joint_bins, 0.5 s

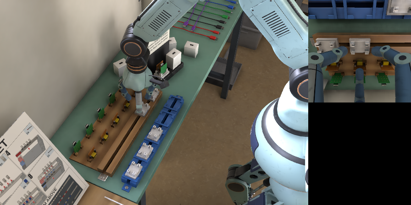R joints -1 28 110 0 35 -47, 456 12 67, 0 1 -100, 67 74 1, 53, tips 0 -35 147, 29 17 147, -30 17 146. Torso joints 292. Base. Camera 215 805 1031, 15 -63 -76, -97 -23 0

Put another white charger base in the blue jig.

128 134 126 127 125 127 92 128 130 128 126 127 127 129 127 127 128 128 128 128
